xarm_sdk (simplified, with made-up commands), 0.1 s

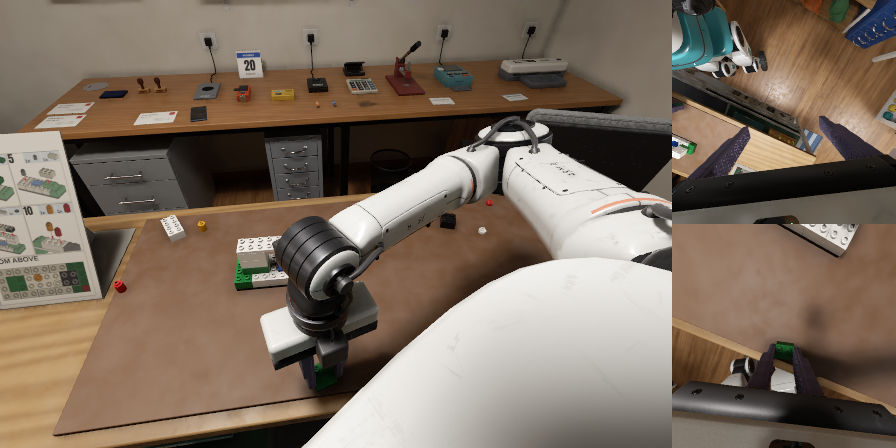R 286 -175 889, 1 0 -100, -33 -94 0, 30. L 332 376 1275, 0 0 -100, 0 100 0, 128. Base. Head -43 43. Camera 131 -56 1371, 54 -50 -68, -68 -73 0
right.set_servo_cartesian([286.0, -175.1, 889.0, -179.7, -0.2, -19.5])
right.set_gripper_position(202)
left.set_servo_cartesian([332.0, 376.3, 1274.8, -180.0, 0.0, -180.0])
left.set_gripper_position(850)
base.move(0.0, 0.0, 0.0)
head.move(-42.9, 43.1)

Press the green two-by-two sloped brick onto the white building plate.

right.set_servo_cartesian([286.4, -175.4, 902.5, -179.7, -0.3, -19.5])
right.set_gripper_position(3)
